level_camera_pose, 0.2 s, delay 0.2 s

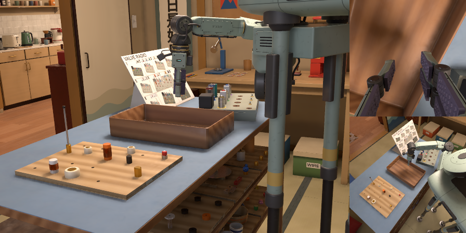R 3 284 1480, -8 100 2, 12 -1 99, 37. Base. Camera 439, -1 25 97, 100 4 0
R501571620492600502512499599037 B500500500

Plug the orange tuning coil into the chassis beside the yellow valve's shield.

R486573599494600501508500600037
